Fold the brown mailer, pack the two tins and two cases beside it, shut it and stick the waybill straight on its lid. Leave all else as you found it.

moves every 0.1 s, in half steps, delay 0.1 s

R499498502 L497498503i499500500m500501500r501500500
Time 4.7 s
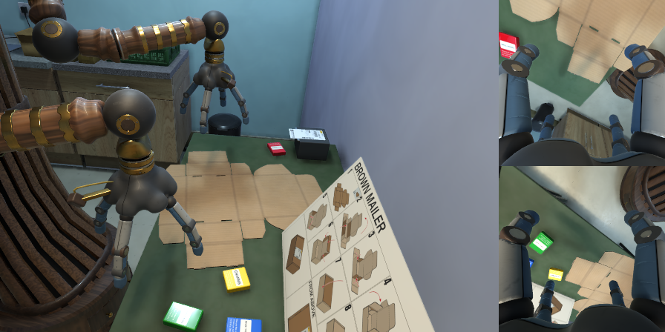C534 R452634379500600500521500598195t500390679i609500679m500609679r391500679e349569363 L474624512500600500479500402195t500610679i610500679m500390679r390500679e377561474

Rt500506500i494500500m500494500r506500500 Lt500494500i494500500m500506500r506500500
Rt500512500i489500500m500489500r511500500 Lt500488500i488500500m500512500r512500500
Rt500511500i489500500m500489500r511500500 L499500502t500489500i488500500m500512500r512500500
Rt500508500i489500500m500489500r511500500 Lt500491500i489500500m500511500r511500500
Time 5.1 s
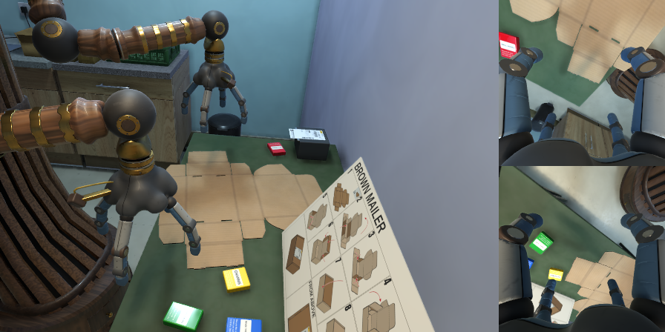C534 R452634379500600500521500598178t500401679i599500679m500599679r401500679e349568363 L474624512500600500479500402178t500599679i598500679m500402679r402500679e377561474

Rt500505500i489500500m500489500r511500500 Lt500494500i489500500m500511500r511500500
Rt500505500i489500500m500489500r511500500 Lt500495500i489500500m500511500r511500500
Rt500506500i489500500m500489500r511500500 Lt500494500i489500500m500511500r511500500
Rt500507500i489500500m500489500r511500500 Lt500493500i489500500m500511500r511500500
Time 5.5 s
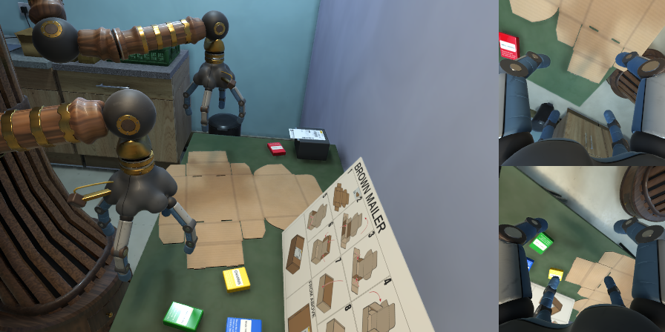C534 R452634379500600500521500598160t500408679i587500679m500587679r413500679e349568363 L474624512500600500479500402159t500592679i587500679m500413679r413500679e377561474

Rt500508500i489500500m500489500r511500500 Lt500492500i489500500m500511500r511500500
Rt500508500i489500500m500489500r511500500 Lt500492500i489500500m500511500r511500500
Rt500509500i489500500m500489500r511500500 Lt500491500i488500500m500512500r512500500
Rt500509500i489500500m500489500r511500500 Lt500491500i488500500m500512500r512500500
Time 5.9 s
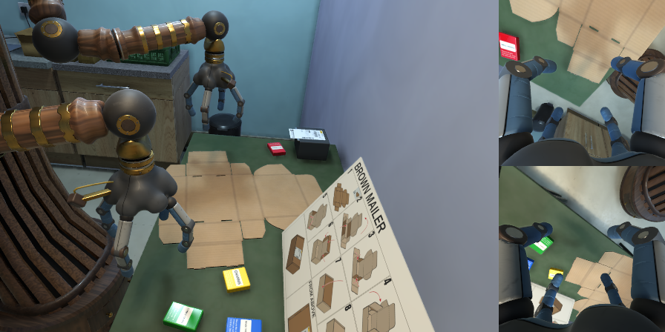C534 R452634379500600500521500598137t500418679i574500679m500574679r426500679e349568363 L474624512500600500479500402136t500582679i573500679m500427679r427500679e377561474

Rt500509500i488500500m500488500r512500500 Lt500491500i488500500m500512500r512500500
Rt500509500i488500500m500488500r512500500 Lt500491500i488500500m500512500r512500500
Rt500510500i488500500m500488500r512500500 Lt500489500i488500500m500512500r512500500
Rt500511500i487500500m500487500r513500500 Lt500488500i488500500m500512500r512500500
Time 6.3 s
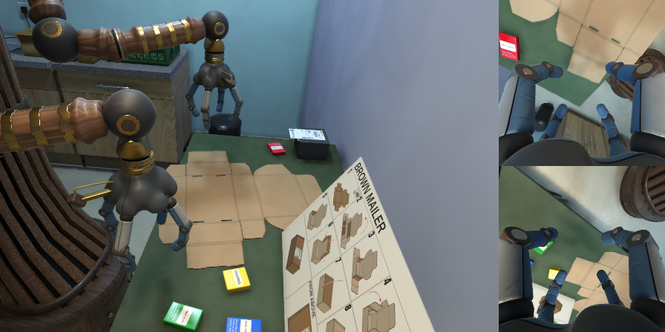C534 R452634379500600500521500598108t500431679i558500679m500558679r442500679e349568363 L474624512500600500479500402106t500568679i557500679m500443679r443500679e377561474

Rt500512500i487500500m500487500r513500500 Lt500488500i487500500m500513500r513500500
Rt500513500i487500500m500487500r513500500 Lt500487500i487500500m500513500r513500500
Rt500513500i487500500m500487500r513500500 Lt500487500i487500500m500513500r513500500
Rt500513499i487500499m500487499r513500499 Lt500487500i487500500m500513500r513500500
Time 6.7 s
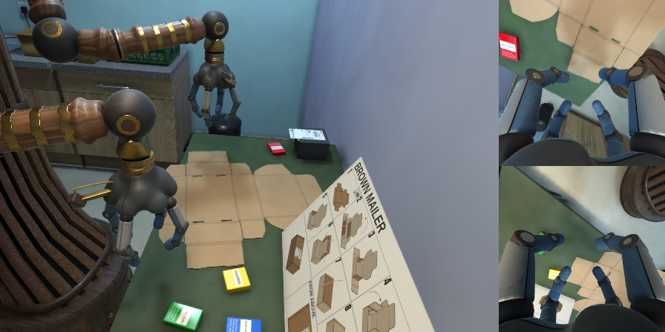C534 R452634379500600500521500598076t500447679i543500679m500543679r457500679e349568363 L474624512500600500479500402074t500552679i542500679m500458679r458500679e377561474

Rt500513499i486500499m500486499r514500499 Lt500487500i487500500m500513500r513500500
Rt500513500i487500500m500487500r513500500 Lt500487499i487500499m500513499r513500499
Rt500512500i488500500m500488500r512500500 Lt500487499i486500499m500514499r514500499
Rt500512500i488500500m500488500r512500500 Lt500487500i487500500m500513500r513500500
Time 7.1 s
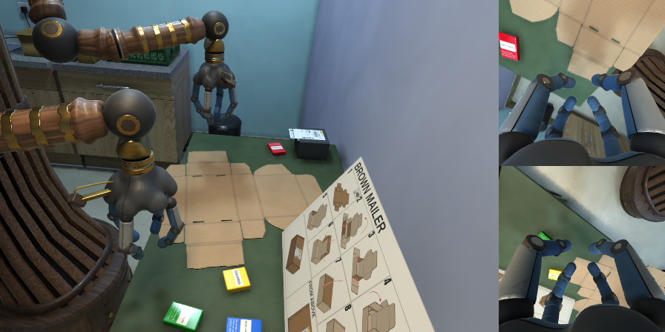C534 R452634379500600500521500598048t500462679i529500679m500529679r471500679e349568363 L474624512500600500479500402046t500537679i528500679m500472679r472500679e377561474

Rt500512500i488500500m500488500r512500500 Lt500489500i490500500m500510500r511500500
Rt500512500i494500499m500494499r506500499 Lt500488500r506500499
Rt500512500i495500499m500495499r505500499 Lt500493500i497500499m500503499
Rt500503498i493500497m500493497r507500497 Lt500494497i488500494m500512494r511500494
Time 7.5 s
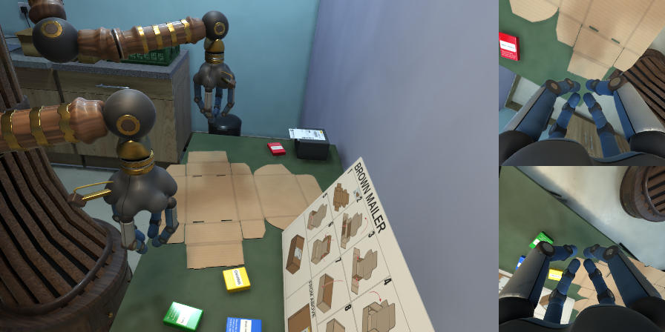C534 R452634379500600500521500598019t500479679i517500679m500517679r483500679e349568363 L474624512500600500479500402018t500521679i517500679m500483679r484500679e377561474

Rt500508494i483500491m500483491r517500491 Lt500498500i499500500m500501500r501500500
Rt500502500i501500500m500501500r499500500 Lt500498499i498500499m500502499r501500499
Rt500506499i495500497m500494497r505500497 Lt500492496i490500494m500510494r509500494
Rt500511495i486501491m500485490r514501491 Lt500499501i502500501m500498501r498500502
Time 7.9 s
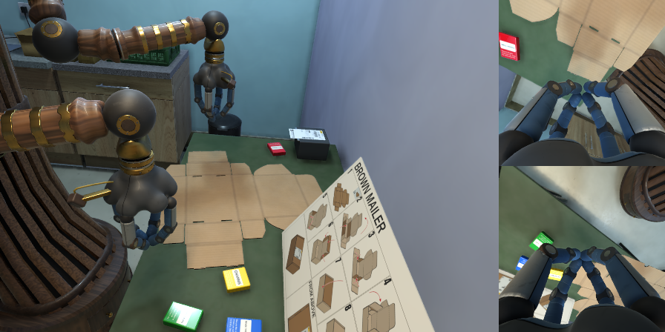C534 R452634379500600500521500598009t500483677i512499676m500513677r488499676e349568363 L474624512500600500479500402011t500518678i513500677m500487677r487500677e377561474

Rt500499502i504501502m500503502r496501502 Lt500500501i499499499m500501499r500499500
Rt500497502i503501502m500502502r497501502 Lt500501501i500499500m500501500
Rt500499501i501501501m500500501r499501501 Lt500499501i503499502m500497502r497499502
Rt500499500i502501501m500501500r498501501 Lt500497499i498500499m500503499r503500499
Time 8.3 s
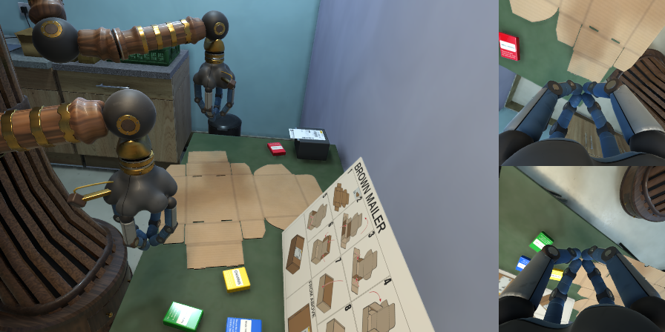C534 R452634379500600500521500598010t500484678i513500677m500513678r487500677e349568363 L474624512500600500479500402009t500516678i512500677m500487677r487500677e377561474

Rt500500501i503500502m500503501r497500502 Lt500493496i491500495m500510494r510500495
Rt500500501 Lt500501501i503500501m500498501r498500501
Ri502500501r498500501 Lt500502502
hold
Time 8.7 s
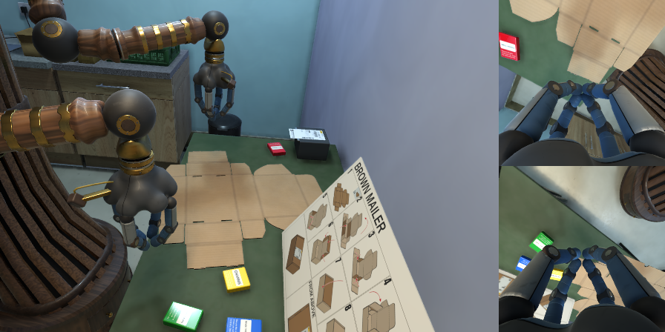C534 R452634379500600500521500598012t500484679i515500679m500515679r485500679e349568363 L474624512500600500479500402008t500515678i513501677m500487678r487500677e377561474

hold
hold
R497496503 L497498503
R496496505 L496498505
R496496505
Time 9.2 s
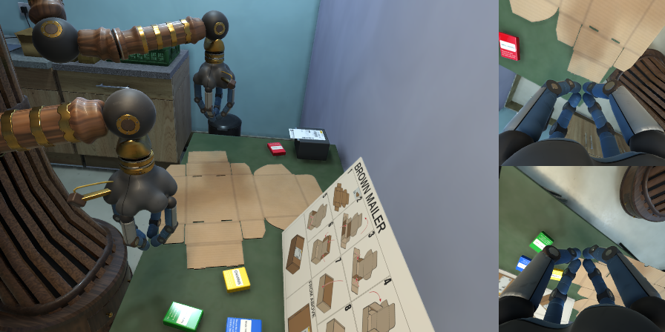C534 R452634379500600500521500598012t500484679i516500679m500516679r484500679e349568363 L474624512500600500479500402011t500516679i516500678m500485679r485500679e377561474

hold
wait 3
L497498503
R497496503e507506498 Le507506498
Re507512495 Le508510496
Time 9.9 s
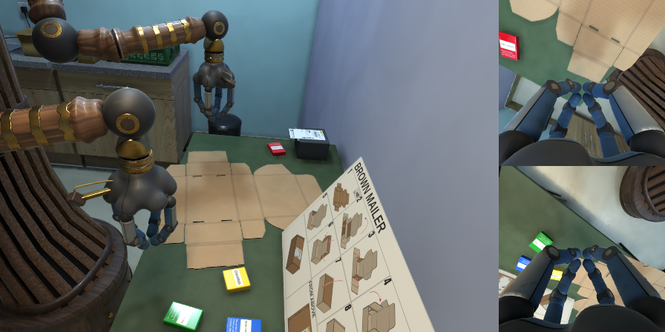C534 R452634379500600500521500598012t500484679i516500679m500516679r484500679e349569363 L474624513500600500479500402011t500516679i516500678m500485679r485500679e377562474

Re508514494 L500496503e511514496
Re509514492 Le511514496
Re511518493 L499498502e509518495
Re511522493 Le511520493
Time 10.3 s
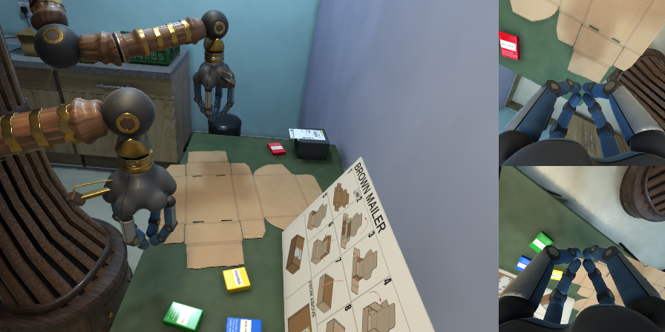C534 R452634379500600500521500598012t500484679i516500679m500516679r484500679e349572362 L474624513500600500479500402011t500516679i516500678m500485679r485500679e378565473

Re512524492 Le512522492
Re513526490 Le514524493
R499496502e513526490 Le514526493
Re513526490 Le514524493
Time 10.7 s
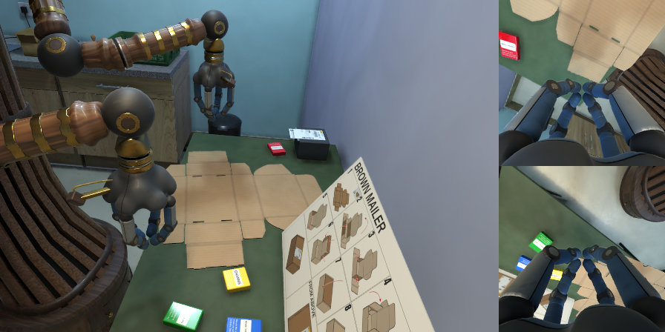C534 R452633379500600500521500598012t500484679i516500679m500516679r484500679e350580360 L474624513500600500479500402011t500516679i516500678m500485679r485500679e380572471

Re513526490 Le514524493
Re515526492 Le514524493
Re515526492 Le515524494
Re515524492 Le515524494
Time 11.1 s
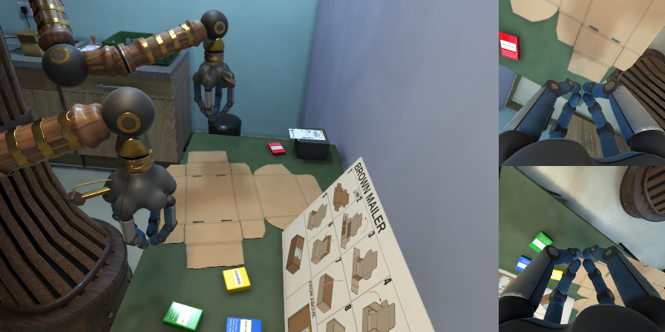C534 R452633379500600500521500598012t500484679i516500679m500516679r484500679e352586358 L474624513500600500479500402011t500516679i516500678m500485679r485500679e382577470

Re515524492 Le515522494
Re515524492 Le516522493
Re516524490 Le516524493
Re516524490 Le516524493
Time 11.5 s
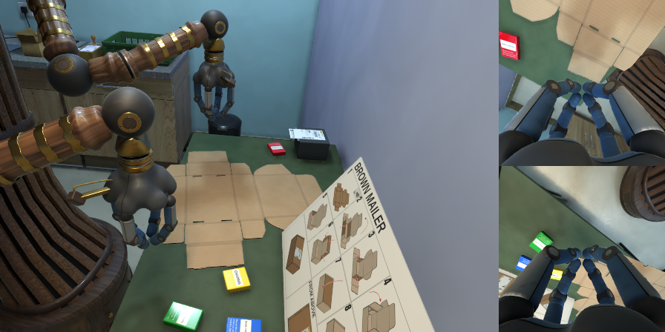C534 R452633379500600500521500598012t500484679i516500679m500516679r484500679e354592356 L474624513500600500479500402011t500516679i516500678m500485679r485500679e384583468

R499498502e515524492 Le515524494
Re515522494 Le515520494
Re512518495 Le514516496
Re511512496 L497502503e511512499
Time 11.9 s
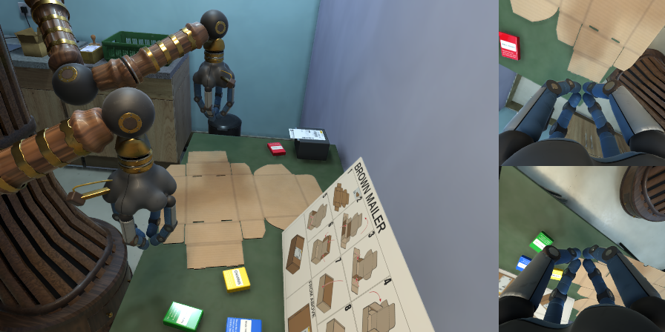C534 R452633379500600500521500598012t500484679i516500679m500516679r484500679e356596355 L474624513500600500479500402011t500516679i516500678m500485679r485500679e386587467

R499500502e508508496 Le508510499
Re507506498
R497500503
hold
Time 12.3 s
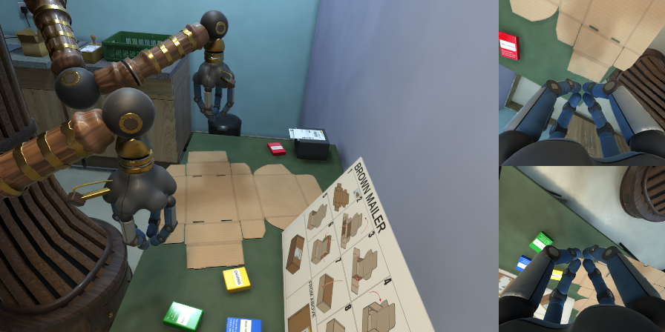C534 R452634379500600500521500598012t500484679i516500679m500516679r484500679e357599354 L474624513500600500479500402011t500516679i516500678m500485679r485500679e387589466

hold
L500500503
L503498503498502499500
L509494502500504497500
L516492503499508494500
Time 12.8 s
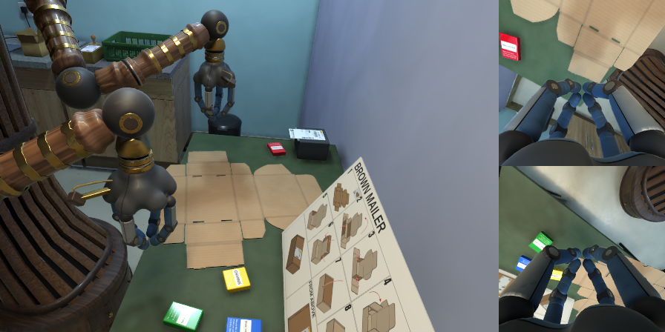C534 R452634379500600500521500598012t500484679i516500679m500516679r484500679e357599354 L474624513500600500478500402011t500516679i516500678m500485679r485500679e388589466

L522488502499510492500e514506512
L530484502498512490500e518508515
L536480504499516489500e521504518
L541474501499520486500e523502519
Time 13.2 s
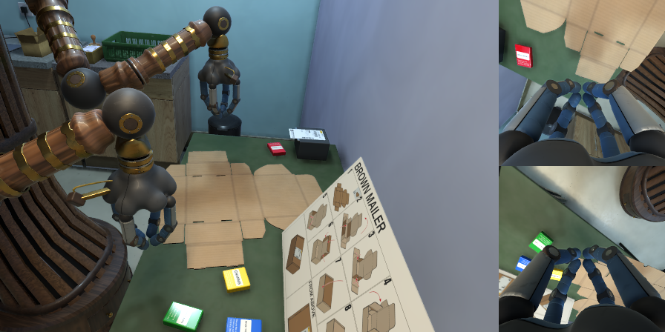C534 R452634379500600500521500598012t500484679i516500679m500516679r484500679e357599354 L482620513507600499468502405011t500516679i516500679m500485679r485500679e391590469

L546472502499522486500e523506522
L550470500500526484500e526506525
L552468500500530482500e527508527
L555464499501532480500e527508530
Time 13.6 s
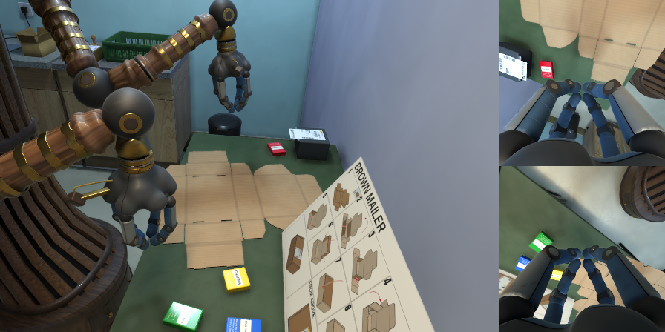C534 R452634379500600500521500598012t500484679i516500679m500516679r484500679e357599354 L494613512518598497451506413011t500516679i516500679m500485679r485500679e397591475

L557462498502534478500e529508534
L558460493502536478500e529510537
L556460492505540478500e529512540
L555462491508542478500e529512543
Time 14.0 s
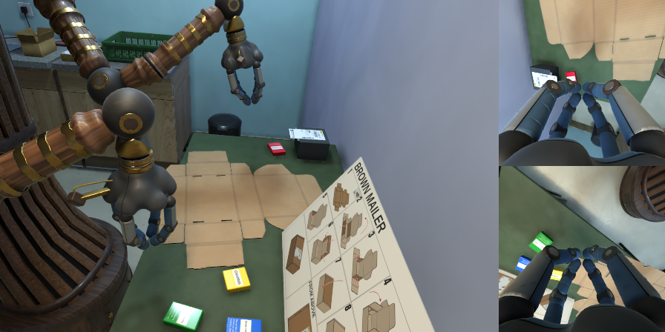C534 R452634379500600500521500598012t500484679i516500679m500516679r484500679e357599354 L505606510530595494433516427011t500516679i516500679m500485679r485500679e402593480

L553464487508544478500e530512546
L550466484508548478500e528512547
L547470482509550479500e527514551
L542476478511550481500e525514555
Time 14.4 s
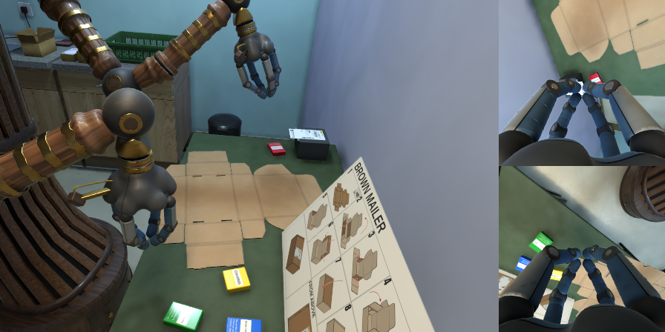C534 R452634379500600500521500598012t500484679i516500679m500516679r484500679e357599354 L518598507540591489416532456011t500516679i516500679m500485679r485500679e408595490

L536482475511552481500e524514556
L530488476511554483500e521514556
L525494476511554483500e521514556
L519500477510552485500e519512558
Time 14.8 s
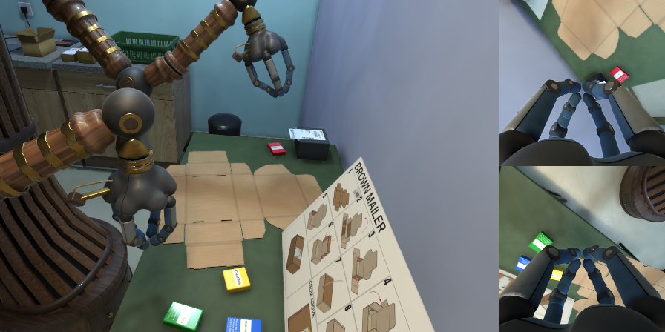C534 R452634379500600500521500598012t500484679i516500679m500516679r484500679e357599354 L526595501545587481411545495011t500516679i516500679m500485679r485500679e413598502

L514508477510552488500e517512558
L509512479509552489500e515510560
L506516484506552490500e515508560
L500520487505550491500e512508560
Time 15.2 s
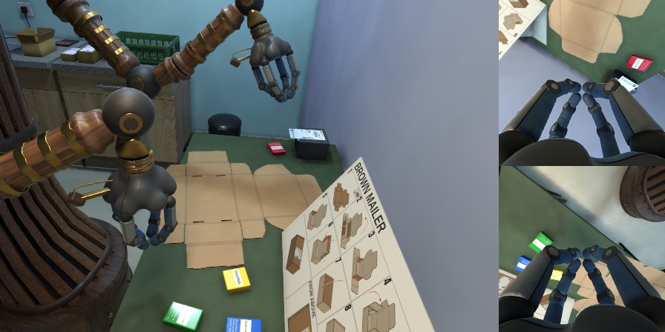C534 R452634379500600500521500598012t500484679i516500679m500516679r484500679e357599354 L529597494542585470423552537011t500516679i516500679m500485679r485500679e417601518

L495524491504550493500e512506560
L492528494502548494500e511506559
L488530498502546494500e508504559
L483534502499546494500e505504556
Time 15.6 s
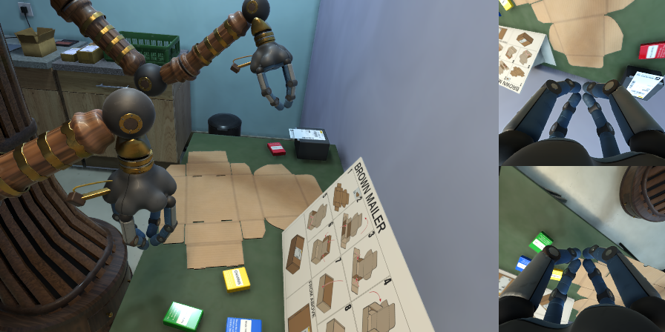C534 R452634379500600500521500598012t500484679i516500679m500516679r484500679e357599354 L528603492535585460441553561011t500516679i516500679m500485679r485500679e419603527

L479536503498544496500e504504555
L476538504497542497500e502504554
L474538507496540499500e500504552
L471540510496538499500e500504550
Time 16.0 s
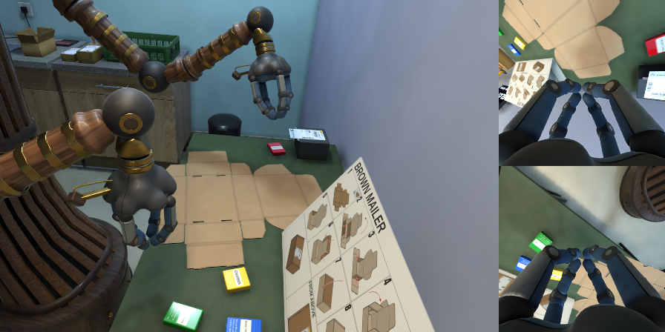C534 R452634379500600500521500598012t500484679i516500679m500516679r484500679e357599354 L523611492522584451465554577011t500516679i516500679m500485679r485500679e419604539

L470540511493534499500e497504547
L468538513492532501500e496502546
R499498502 L467536514492530501500e495502543
L467534514490528499500e494502539
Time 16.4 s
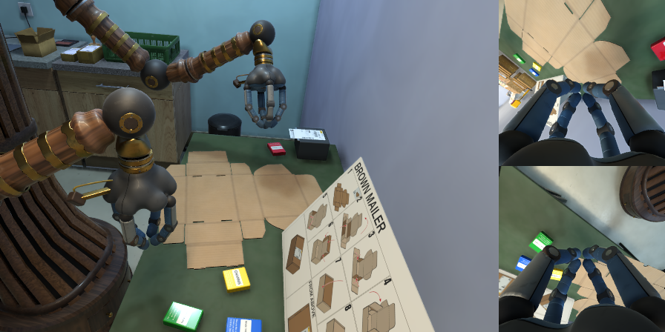C534 R452634379500600500521500598012t500484679i516500679m500516679r484500679e357599354 L516621494508581442488558580011t500516679i516500679m500485679r485500679e416606552

L467532514490526499500e493500536
L469530516492524501500e496500533
L470528514492520501500e496500530
L471524513489518501500e495500527
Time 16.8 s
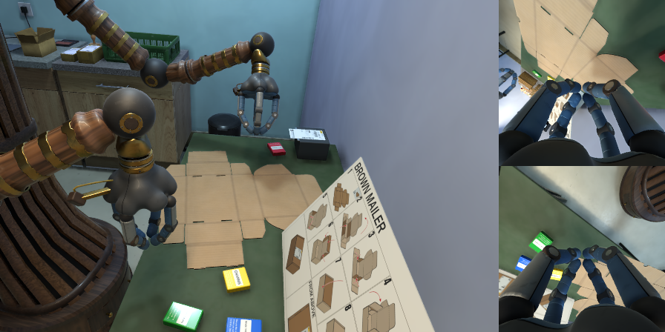C534 R452634379500600500521500598012t500484679i516500679m500516679r484500679e357599354 L509627496498578437501563578011t500516679i516500679m500485679r485500679e414607558

L474520512489516501500e495498525
L476520514492514501500e498500522
L478516510492512501500e499498517
L481514510493510502500e498498514
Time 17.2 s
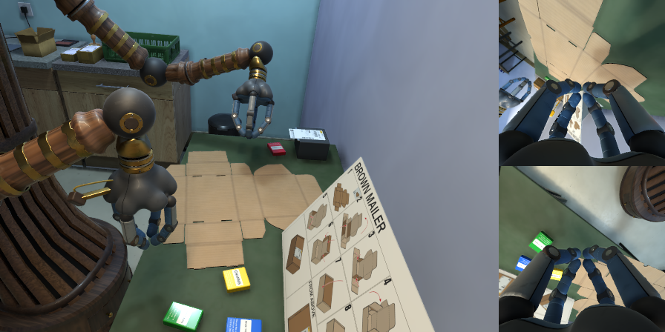C534 R452634379500600500521500598012t500484679i516500679m500516679r484500679e357599354 L504632498490573433510568573011t500516679i516500679m500485679r485500679e412608564

L482510509494508501500e500498513
L486508507496506499500e499498510
L491506505496504499500e502496507
L492504504497504500500
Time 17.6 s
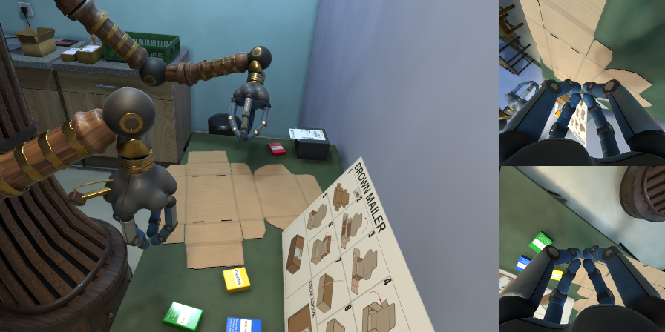C534 R452634379500600500521500598012t500484679i516500679m500516679r484500679e357599354 L501635500486570430514572568011t500516679i516500679m500485679r485500679e410609568

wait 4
L497498500
hold
L497498500
hold
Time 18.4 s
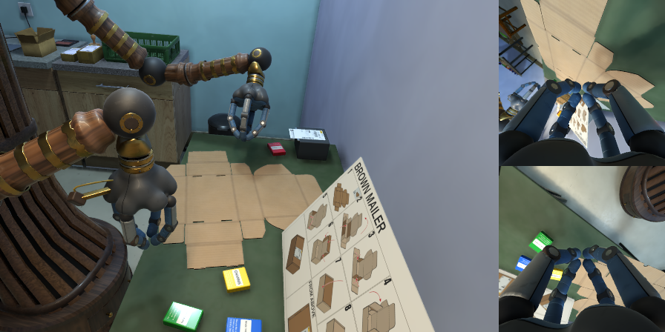C534 R452634379500600500521500598012t500484679i516500679m500516679r484500679e357599354 L500635500485570430514572568011t500516679i516500679m500485679r485500679e410609568

hold
B500498502
B502491508
B504479517
B506466528
B508456536
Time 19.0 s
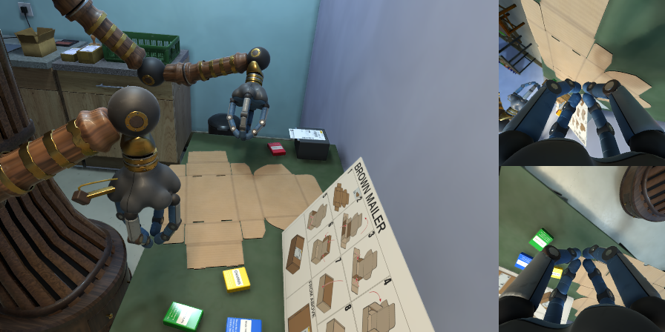C534 R455633380500600500518500598012t500484679i516500679m500516679r484500679e361599351 L500635501487569429513572568011t500516679i516500679m500485679r485500679e408609566

B510448542
B511443547
B512441550
L499498502 B513441550
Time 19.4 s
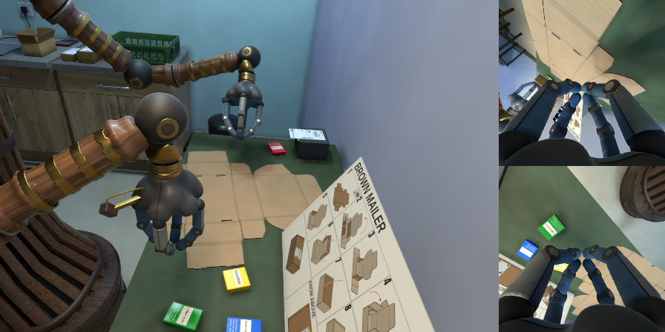C534 R468634376500600500506500600012t500484679i516500679m500516679r484500679e378599336 L497635502496570428504572569011t500516679i516500679m500485679r485500679e398609556

B512444547
B510450542
B508459535
B506469527
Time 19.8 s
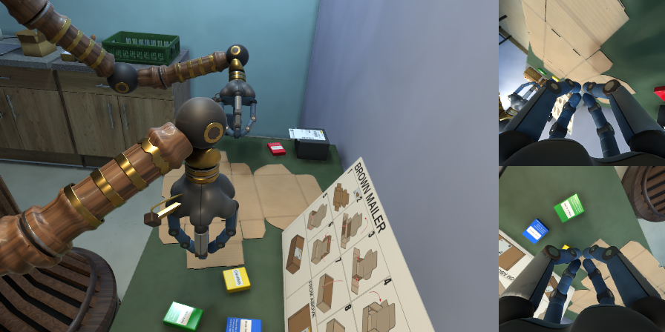C534 R483634375500600500491500600012t500484679i516500679m500516679r484500679e400599323 L494635504506570429494572569011t500516679i516500679m500485679r485500679e388609543

B503480517
hold
hold
hold
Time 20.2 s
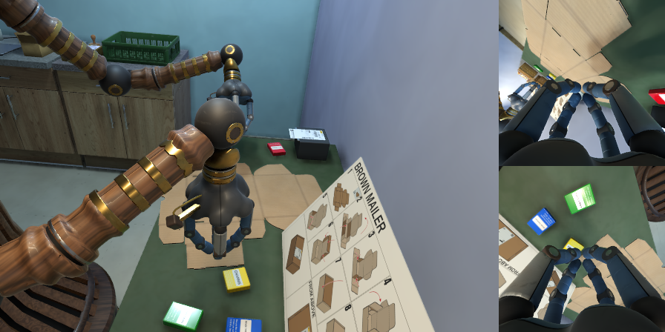C534 R489634375500600500486500599012t500484679i516500679m500516679r484500679e409599319 L492635505510570429490572569011t500516679i516500679m500485679r485500679e384609538

hold
hold
hold
hold
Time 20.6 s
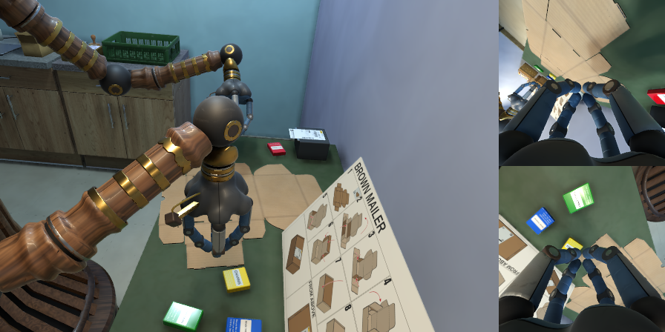C534 R489634376500600500486500599012t500484679i516500679m500516679r484500679e408599319 L492635506510569429490572569011t500516679i516500679m500485679r485500679e384609538

hold
hold
R512506520514500502500e511486493 L505544507
R526516537529500503500e516474484 L514582512500498500500
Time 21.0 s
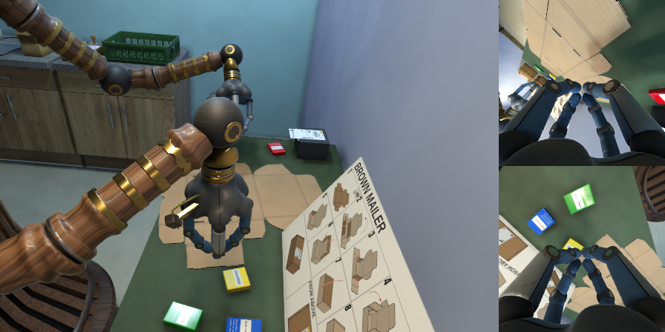C534 R489634375500600500486500599012t500484679i516500679m500516679r484500679e408599319 L492635505510570429490572569011t500516679i516500679m500485679r485500679e384609538

R532518543535500505500e513478490 L509562508
R531518544537500505500e509498508 L502520504
R530516546537500502500
R530516546537500502500
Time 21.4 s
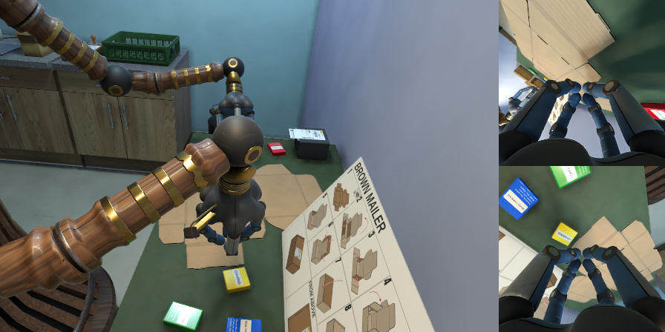C534 R495638385495597523486476596012t500484679i516500679m500516679r484500679e411596318 L495647507511569429489572568011t500516679i516500679m500485679r485500679e385609537

R530518546536500504500
R531522547536500504500 L497498500
R531522547537500502500
R530522546534502503500
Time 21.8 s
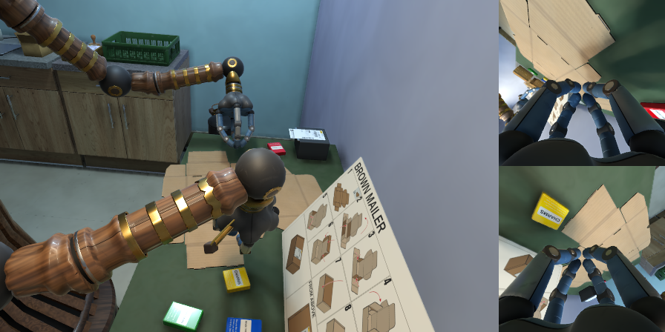C534 R502642396492587548487451586012t500484679i516500679m500516679r484500679e412599324 L494647507511570429489572569011t500516679i516500679m500485679r485500679e384610537

R530520546534502503500
R528518544533500501500
R517512527521500500500
R505504509508502499500
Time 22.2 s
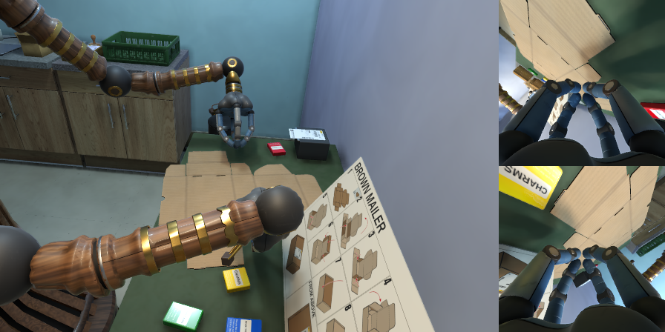C534 R509646407489572568489431571012t500484679i516500679m500516679r484500679e415601332 L494647507511570429489572569011t500516679i516500679m500485679r485500679e384610537

R497498500
hold
hold
hold
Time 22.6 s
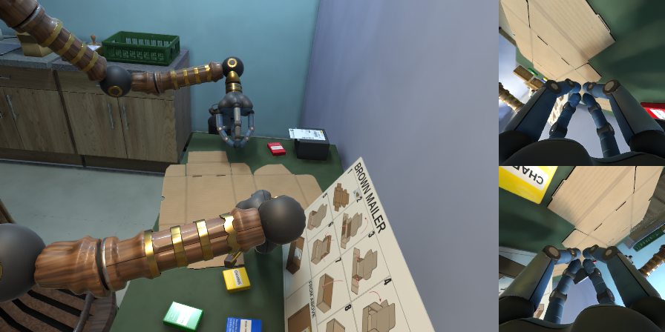C534 R509647408489569571490428569012t500484679i516500679m500516679r484500679e415602333 L494647507511570429489572569011t500516679i516500679m500485679r485500679e384610537

hold
R498498499
R498498499
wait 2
R496530505 L499530494
R496558507 L501558490
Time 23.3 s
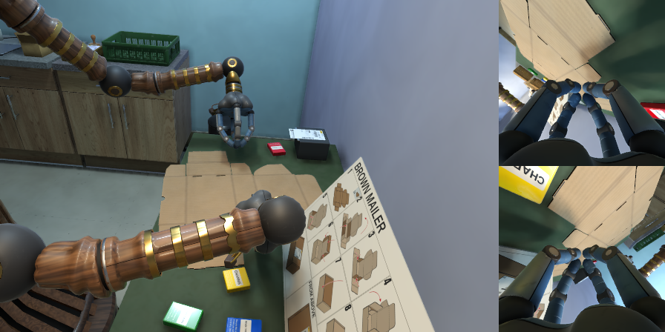C534 R510647408490570571490428569012t500484679i516500679m500516679r484500679e415602333 L494647507511570429490572569011t500516679i516500679m500485679r485500679e384610537

R496554507 L498554490
R496532505 L499532494
R496522505 L497522495
R497520503 L495520496
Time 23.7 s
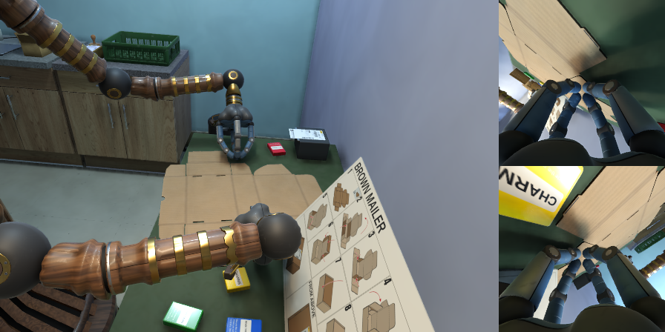C534 R509658409489569571490428569012t500484679i516500679m500516679r484500679e414604336 L495658505511569429489572569011t500516679i516500679m500485679r485500679e384611535

R497512500 L497512497
hold
R497500500 L497500500t500502501
hold
Rt500497502 L498500499t500503501
R496498507 L499500494
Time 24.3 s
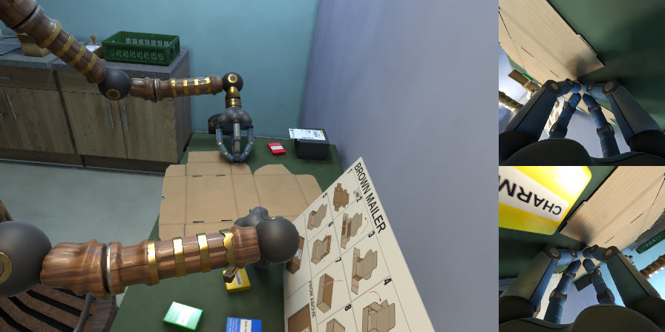C534 R509660410490569571490428569010t500486678i516500679m500516679r484500679e414605337 L495660505511570429489572569010t500514678i516500679m500485679r485500679e384612534

R497498513 L500498487t500504502
R496500517t500497502 L501500483
R496498517t500496502 L501498483t500504502
R497484513 L499484489
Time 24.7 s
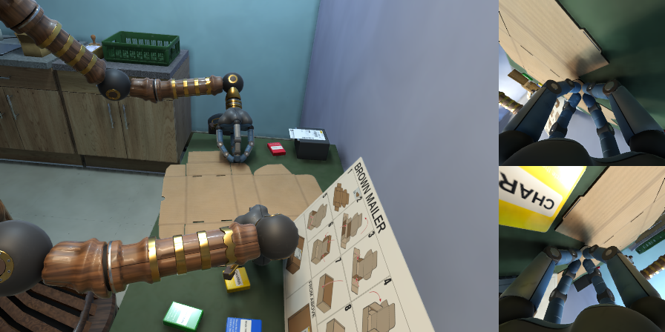C534 R509660412490570571490428569011t500485679i516500679m500516679r484500679e414605338 L495660503511570429489572569011t500515678i516500679m500485679r485500679e384612533

R497470513 L499472489
R497462513 L500464487
R495464509t500504498 L501464490t500496498
R496488492t500505497 L496488507t500494498
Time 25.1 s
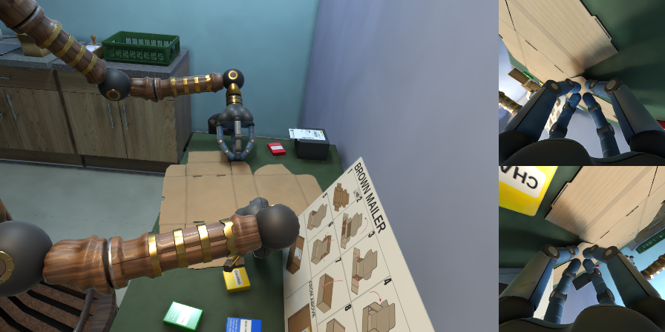C534 R509655413490570571490429569018t500478682i516500679m500516679r484500679e414604337 L495655502511570430489571569018t500522681i516500679m500485679r485500679e384612534

R501516474t500506497 L493514528t500494497
R502532478 L495530525t500497499
R499534494t500501500 L498534506
R497520510 L499522489
